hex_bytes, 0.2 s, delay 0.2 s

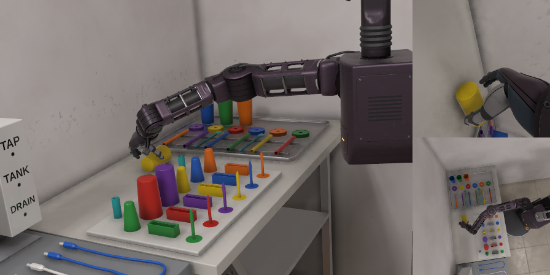R -218 507 1538, 30 78 54, -88 0 48, 70, tips 13 -2 105, 20 81 105, 5 81 105, -9 34 55, -18 33 50. Base. Camera 555, -3 29 96, 100 9 0

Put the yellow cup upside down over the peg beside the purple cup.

8078037FA8087E17FB201800800800800800800800800800800800800800800800800800800
